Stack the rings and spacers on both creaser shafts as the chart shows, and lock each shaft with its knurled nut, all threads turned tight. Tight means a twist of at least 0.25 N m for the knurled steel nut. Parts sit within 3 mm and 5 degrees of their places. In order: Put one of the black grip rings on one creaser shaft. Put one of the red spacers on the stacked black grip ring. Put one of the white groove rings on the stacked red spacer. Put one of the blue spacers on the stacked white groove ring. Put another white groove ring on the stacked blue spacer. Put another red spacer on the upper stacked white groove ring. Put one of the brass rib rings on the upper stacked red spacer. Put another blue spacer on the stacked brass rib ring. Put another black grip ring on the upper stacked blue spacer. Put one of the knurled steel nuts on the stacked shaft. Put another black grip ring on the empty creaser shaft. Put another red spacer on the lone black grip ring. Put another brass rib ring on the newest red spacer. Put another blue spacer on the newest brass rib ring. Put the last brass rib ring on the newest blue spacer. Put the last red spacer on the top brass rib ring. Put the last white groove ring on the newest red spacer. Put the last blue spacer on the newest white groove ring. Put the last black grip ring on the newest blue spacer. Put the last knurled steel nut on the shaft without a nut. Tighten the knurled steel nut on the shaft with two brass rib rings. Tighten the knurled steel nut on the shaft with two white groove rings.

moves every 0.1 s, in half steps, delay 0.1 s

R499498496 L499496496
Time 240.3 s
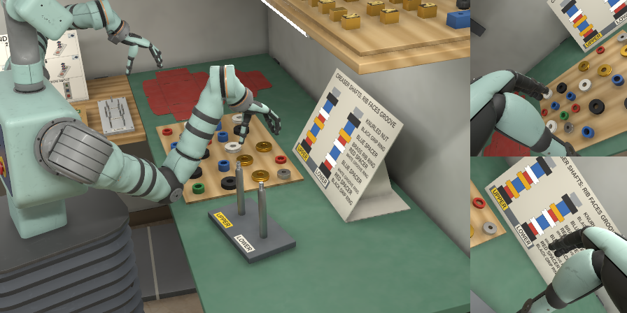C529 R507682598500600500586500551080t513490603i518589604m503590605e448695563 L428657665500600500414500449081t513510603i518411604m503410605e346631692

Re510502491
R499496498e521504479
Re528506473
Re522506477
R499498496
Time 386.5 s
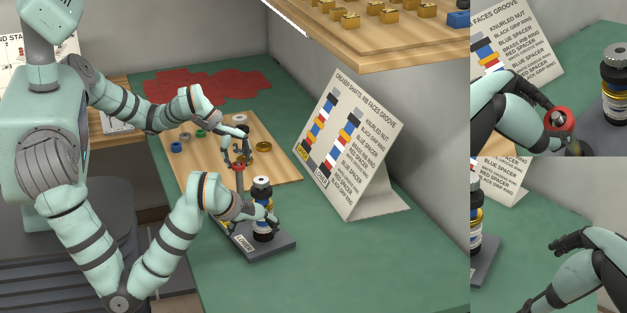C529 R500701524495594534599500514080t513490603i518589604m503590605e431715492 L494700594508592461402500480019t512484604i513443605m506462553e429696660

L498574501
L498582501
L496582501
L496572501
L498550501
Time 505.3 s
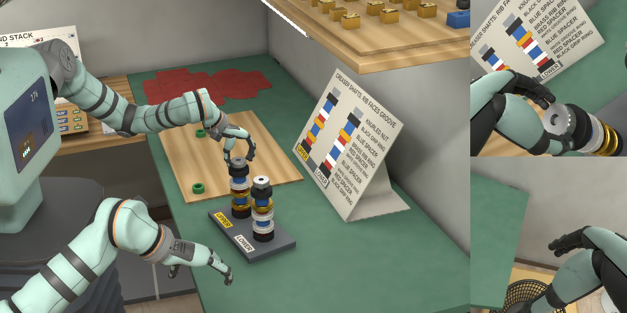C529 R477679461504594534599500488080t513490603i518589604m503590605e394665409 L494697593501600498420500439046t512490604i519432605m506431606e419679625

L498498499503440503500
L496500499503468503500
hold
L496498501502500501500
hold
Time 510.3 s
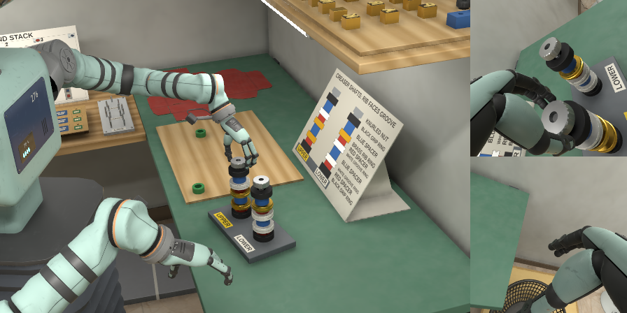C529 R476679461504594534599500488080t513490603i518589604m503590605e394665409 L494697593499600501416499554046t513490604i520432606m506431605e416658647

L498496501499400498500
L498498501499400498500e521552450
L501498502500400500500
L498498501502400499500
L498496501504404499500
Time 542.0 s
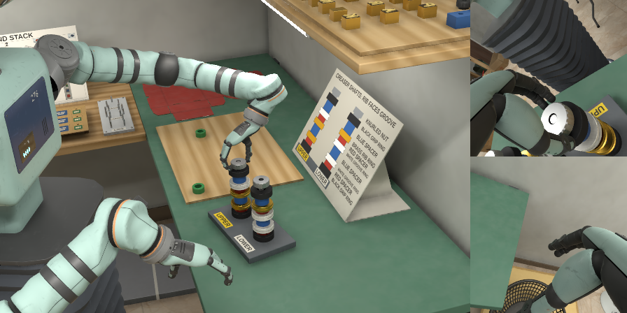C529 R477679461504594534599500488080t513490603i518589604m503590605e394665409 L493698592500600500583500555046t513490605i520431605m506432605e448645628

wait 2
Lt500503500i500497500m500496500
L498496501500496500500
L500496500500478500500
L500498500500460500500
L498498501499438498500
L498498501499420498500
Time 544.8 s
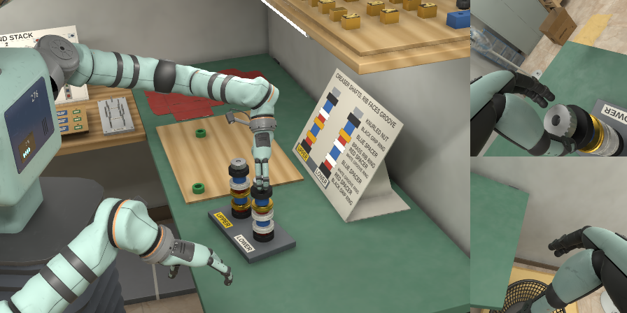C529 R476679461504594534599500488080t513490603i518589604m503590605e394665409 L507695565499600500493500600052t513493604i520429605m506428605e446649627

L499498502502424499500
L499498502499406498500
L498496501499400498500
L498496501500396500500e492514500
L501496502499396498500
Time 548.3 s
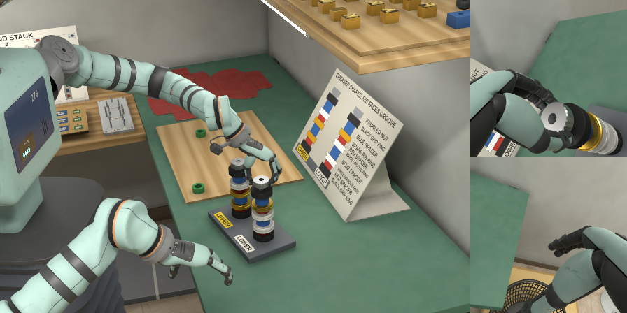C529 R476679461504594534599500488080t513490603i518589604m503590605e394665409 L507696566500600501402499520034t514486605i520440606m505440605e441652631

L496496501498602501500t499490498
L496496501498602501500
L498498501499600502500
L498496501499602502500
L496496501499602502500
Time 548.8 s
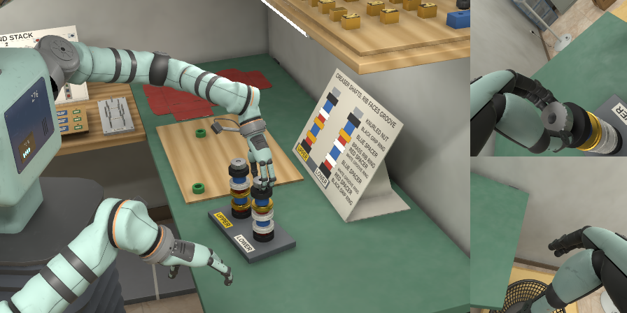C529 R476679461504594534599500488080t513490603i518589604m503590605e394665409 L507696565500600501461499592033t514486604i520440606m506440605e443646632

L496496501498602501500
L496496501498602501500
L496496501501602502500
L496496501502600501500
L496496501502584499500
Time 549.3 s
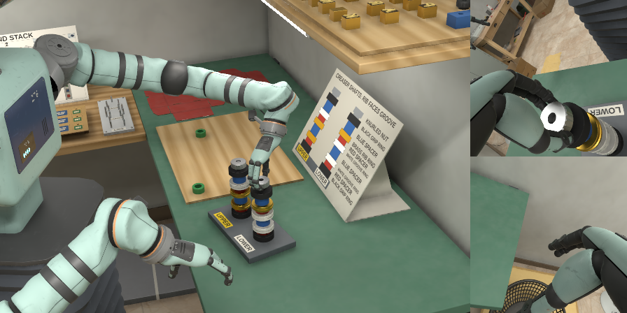C529 R476679461504594534599500488080t513490603i518589604m503590605e394665409 L507697566500600500554500584033t514486604i520440606m506440605e456645612

L496496501502562499500
L497496503502534501500
L497496503501512502500t497490498
hold
L498496501t498492499
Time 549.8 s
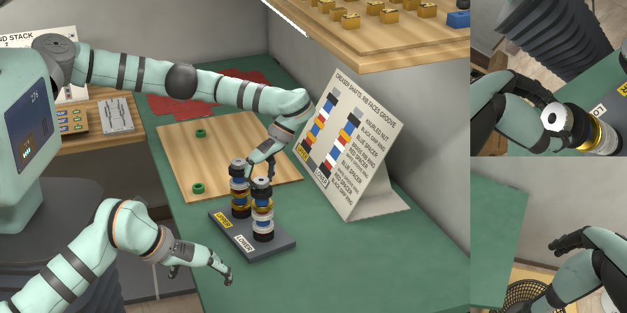C529 R476679461504594534599500488080t513490603i518589604m503590605e394665409 L507697566500600500587500549033t514486604i520440606m506440605e461642598

Lt499490499
hold
Lt499493499i500505499m500505499
Lt500498500i500502500m500502500
L498494501500494500500t500501500i500499500m500499500
L498494501500476500500t500501500i499499500m500499500
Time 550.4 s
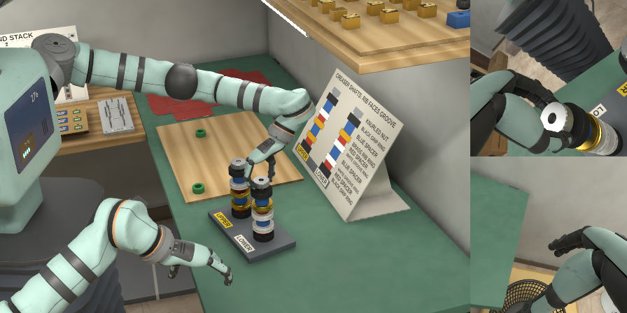C529 R476679461504594534599500488080t513490603i518589604m503590605e394665409 L507697566500600500587500549034t513486604i521440606m506439605e461642597

L498496501500454500500t499502500i499498500m500498500
L498498501500430500500t500503500i500498500m500498500
L499498502500410500500t500505500i500494500m500494500
L499496502499402498500t500503500i500493500
L499496502499400498500t499500500i500495500
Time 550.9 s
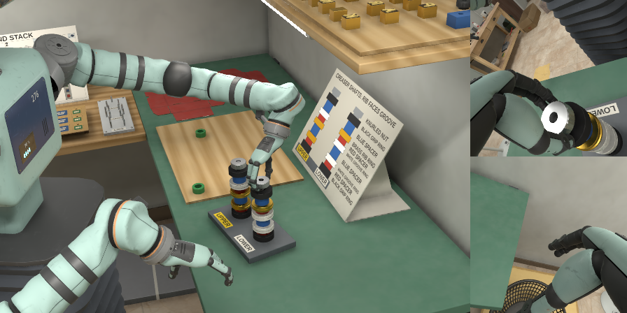C529 R477679461504594534599500488080t513490603i518589604m503590605e394665409 L507696565500600501551499586042t513490605i520436606m506435606e456645613

L498498501498400501500t500499500
L498498501498400499500
L500498500499400498500
L498498501498400499500
L498496501498400499500
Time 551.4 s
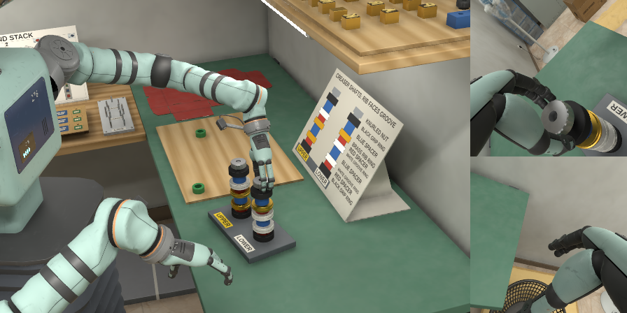C529 R476679461504594534599500488080t513490603i518589604m503590605e394665409 L507696566500600502458498591046t513490604i520431606m506432606e443647633

L498498501500402500500
L500498500500402500500
L501496502499400498500
L499496502501398498500
L499496502502398499500
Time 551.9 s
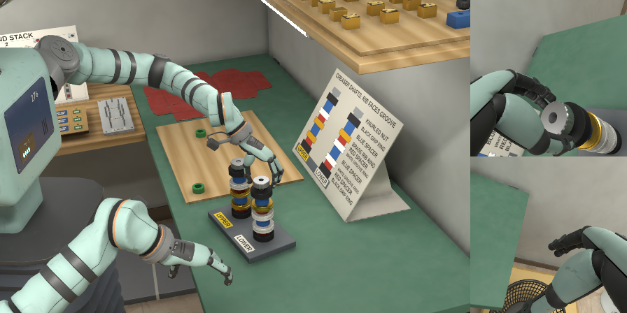C529 R476679461504594534599500488080t513490603i518589604m503590605e394665409 L507696566499600500402499519046t513490604i520431606m506432606e442649632

L499496502502400499500
L498498501502404499500
L498498501502420499500
L496498501504440501500
L496498501502468501500
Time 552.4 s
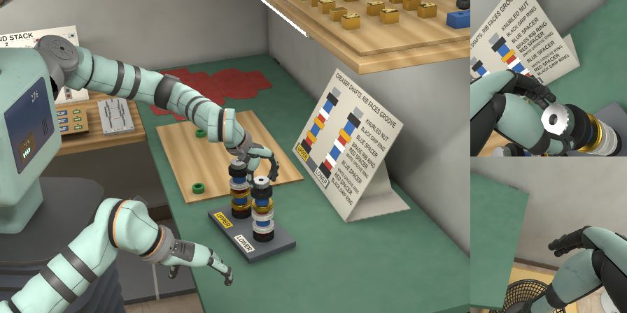C529 R477679461504594534599500488080t513490603i518589604m503590605e394665409 L508696566500600499424499435046t513490604i520431606m506432606e449657615

L496496501502490499500
L497496503
L499498502500500500500
L498498501
Lt500497500i500501500m500503500
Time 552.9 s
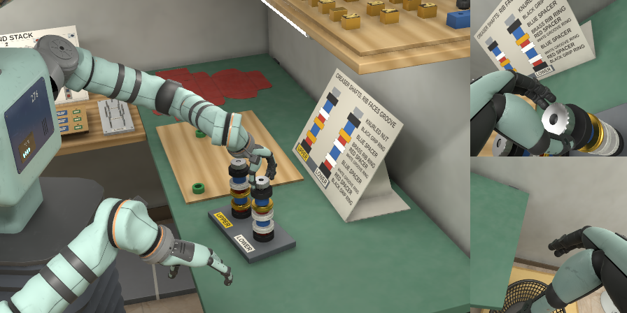C529 R476679461504594534599500488080t513490603i518589604m503590605e394665409 L508696567500600500435500424046t513490604i520431606m506432606e451658611

Lt500495500i500504500m500505500
L498496501500502500500t500495500m500506500
Lt499500500i500505500m500506500
Lt500501500i500507500m500506500
Li500507500m500506500
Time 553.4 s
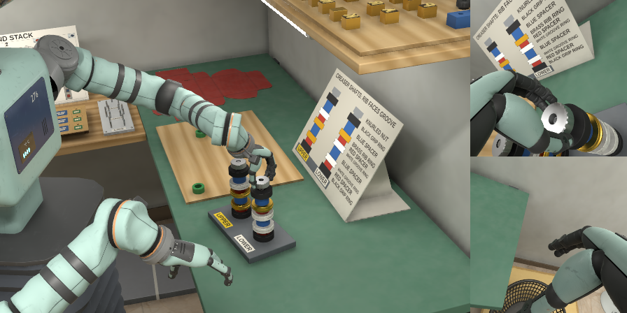C529 R476679461504594534599500488080t513490603i518589604m503590605e394665409 L507696566500600500434500425038t512488605i520436606m506438606e451658611

L498498501500504500500i500508500m500501500
L498498501500524500500
L496498499498546501500t500494500i500504499m499503499
L496498499498572501500t501489499i499505498m499506498
L498498499500592500500i499507498
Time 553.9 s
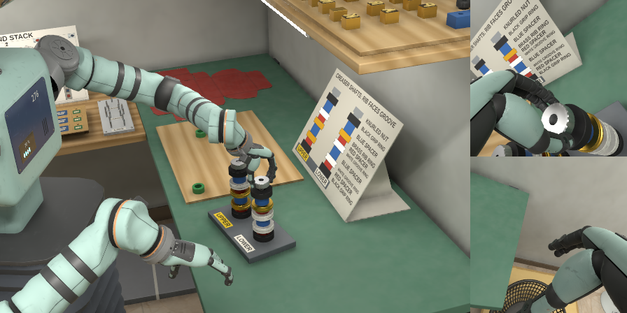C529 R477679461504594534599500488080t513490603i518589604m503590605e394665409 L508696566500600500417500444035t513488605i521441606m505440606e449657615

L498496499500600500500t500490499i499508498m500507498
L496496499498602501500t499489498
L496496499498602501500i499509498
L496496499498602501500t499489498
L496498499498602501500
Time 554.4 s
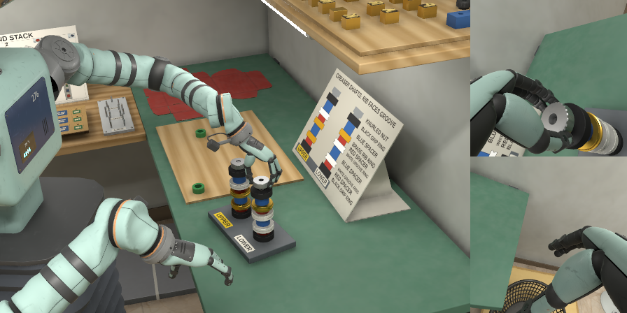C529 R477679461504594534599500488080t513490603i518589604m503590605e394665409 L508696566499600501407499536033t513486604i521441606m505441606e442649633

L496496501498602501500m500508498
L496496501498600501500
L497496503498600501500
L497496503499602502500
L497496503499602502500
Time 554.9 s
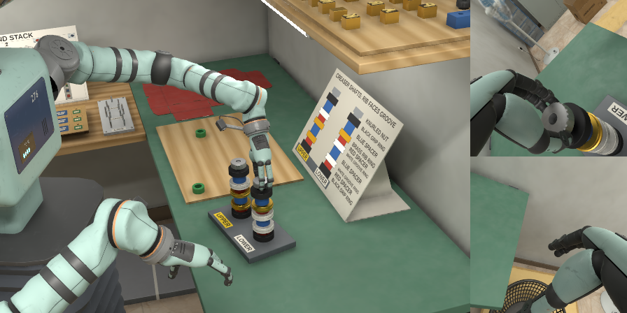C529 R476679460504594534599500488080t513490603i518589604m503590605e394665409 L507697565500600501477500597033t513486604i521441606m505441606e444645632

L497496503500602500500
L497496503500602500500
L497496503501602502500
L497496503502600501500
L497496503502584499500
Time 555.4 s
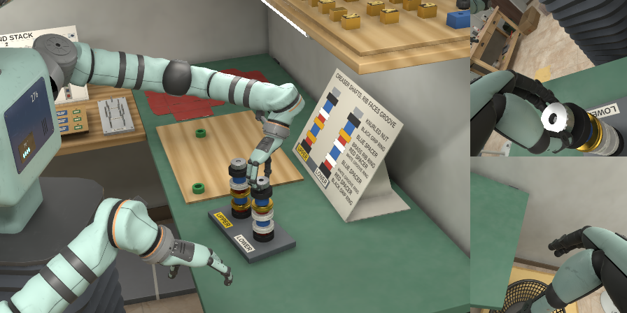C529 R476679461504594534599500488080t513490603i518589604m503590605e394665409 L507697565500600499567501574033t513486604i521441606m505441606e457644610

L497496503502562499500
L499496502502534501500
hold
L499496502500502500500
hold
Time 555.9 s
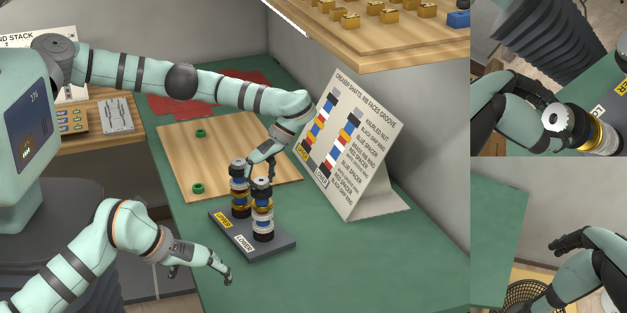C529 R476679461504594534599500488080t513490603i518589604m503590605e394665409 L506697566500600500590500543033t514486604i521441606m505441606e462641595

Lt498492499i498507498m501505498
L499496502t499497500i499502500m500502500
L499496502502494499500t500501500i500499500m500499500
L499496502502476499500t500501500
L499496502500454500500t500502500i500499500m500499500
L499496502500428500500t500503500i500498500m500498500
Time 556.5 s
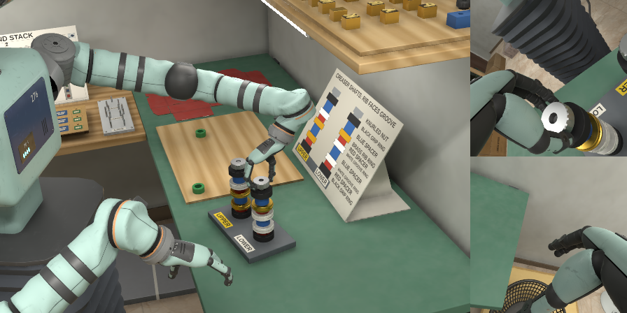C529 R477679460504594534599500488080t513490603i518589604m503590605e394665409 L507697566500600500587500550036t513488604i521439606m505439606e461641598

L499496502500410500500t500506500i500494500m500493500
L499496502498402501500t500504500i499492499m500491499
L499496502498400501500t500501500i499494499m500494499e453510589
L498496501498398501500t500498500i499498499m500498499
L498498501498398501500
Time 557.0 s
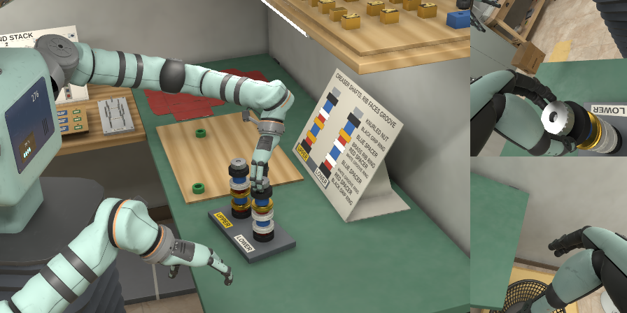C529 R476679461504594534599500488080t513490603i518589604m503590605e394665409 L507696566500600501522499598049t513492605i520431605m505431605e451646621

L498498501498400501500
L498498501500400500500t499499500
L498496501499400498500
L498496501498402499500
L500496500498400499500
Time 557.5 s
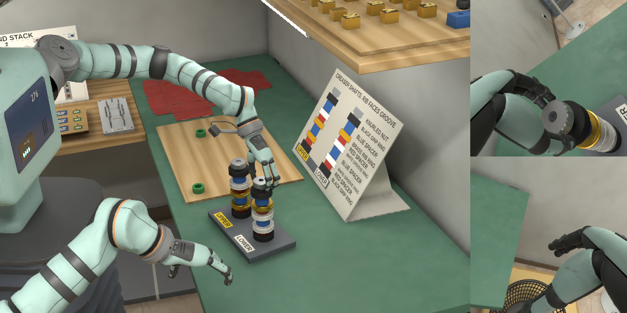C529 R476679461504594534599500488080t513490603i518589604m503590605e394665409 L507697566499600501432499574046t513490605i520432605m505431605e443642636

L500496500499400498500
L501496502502400499500
L501498502502398499500
L499498502502398499500
L497496503502404499500
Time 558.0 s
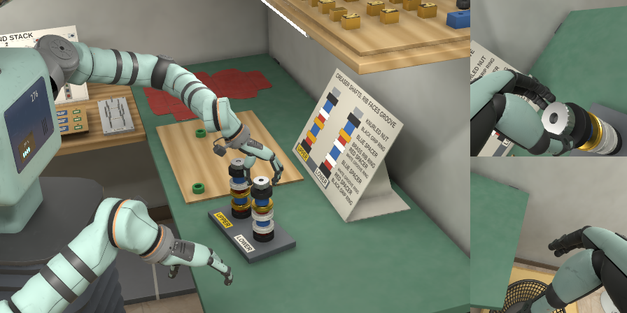C529 R476679461504594534599500488080t513490603i518589604m503590605e394665409 L508697566499600499401499487046t512490605i520432605m505431605e446648628

L497496503502420499500
L499498502504440501500
L498498501502468501500
L496498501502490499500
hold
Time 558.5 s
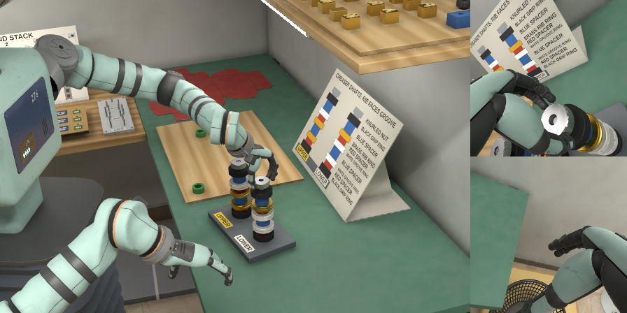C529 R477679460504594534599500488080t513490603i518589604m503590605e394665409 L508696566500600500429500430046t512490605i520432605m505431605e452653614

hold
L498496501t500497500i500503500m500503500
L498496501498502501500t500495500i500505500m500505500
Li500505500
Lt500501500i500505500m501505500
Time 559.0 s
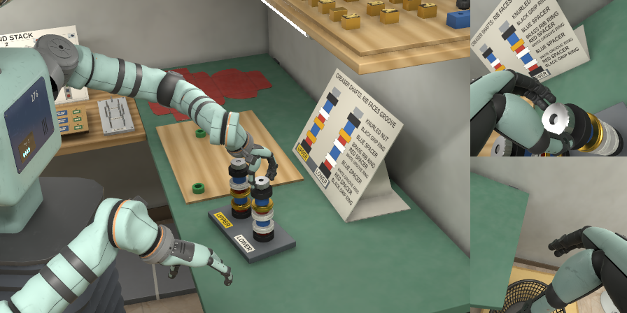C529 R476679461504594534599500488080t513490603i518589604m503590605e394665409 L507696566500600500429500430042t512488605i520434605m505434605e452653614

Lt500501500i500504500m501505500
L499496502500504500500i500504500m500505500
L498496501500522500500i500504500m500505500
L498498501500544500500i500504500m499500500
L498498501500568500500t500496500i499500500m500501500
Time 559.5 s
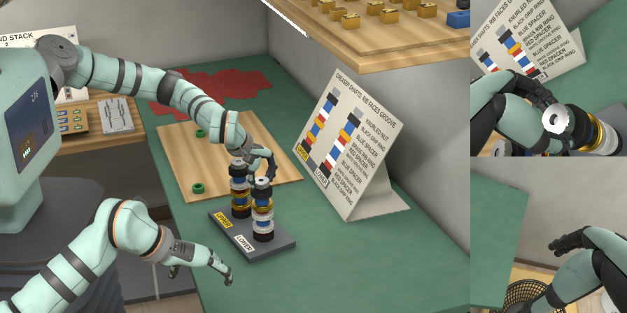C529 R477679461504594534599500488080t513490603i518589604m503590605e394665409 L508696566500600500424500435037t513489605i520440605m505440605e451653616

L498498499500586500500t501491499i499502499m500503499
L498498499500594500500t501487498i499505499m500505498
L498496499498598501500t500488498i500506499m500506498
L498496499498598501500t499488498i500507499m500508498
L498496501498598501500i500508499
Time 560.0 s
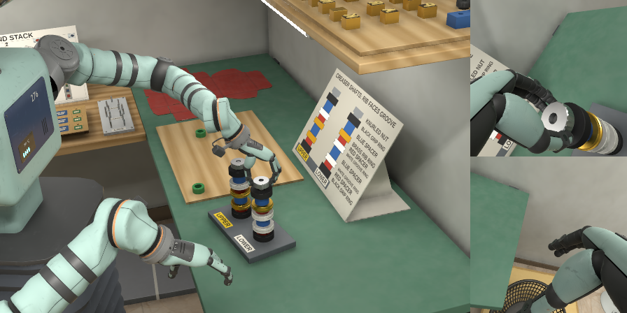C529 R476679461504594534599500488080t513490603i518589604m503590605e394665409 L507697566499600501400499510034t514486604i520440605m505440605e444648631

L496496501498596501500
L496496499498596501500
L496498501498596501500
L496496501498596501500
L496496501499596502500
